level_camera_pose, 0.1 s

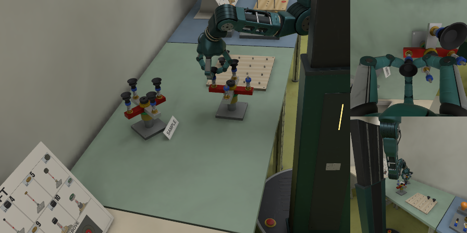R 47 726 1216, -1 100 0, 66 1 -75, 20, tips 0 -19 134, 16 9 133, -15 9 134. Base. Camera 877, -7 59 81, 99 12 0
R512681554499600500566501425020t500500500i500500500m500500500 B500500500

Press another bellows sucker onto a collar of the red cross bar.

R512683554500600500566500425006t500507497i489492494m510492493
